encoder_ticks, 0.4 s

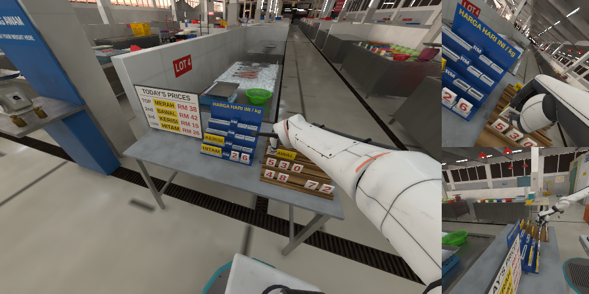R joints -16 -8 121 -37 27 31, 607 126 155, 19 -1 -98, 98 1 19, 3, tips 21 54 177, 34 77 178, 10 79 178, -14 59 80, -31 59 72. Torso joints 351. Base. Head 20 42. Camera 19 185 637, 70 26 -67, 34 -94 0
1868,1953,3426,1625,2353,2405,3,21,54,177,34,77,178,10,79,178,-14,59,80,-31,59,72,351,0,0,2048,2276,2522

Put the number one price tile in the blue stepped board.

1723,2041,3373,1323,2395,2764,0,23,66,173,32,71,176,9,74,176,-14,62,79,-31,59,72,351,0,0,2048,2274,2522
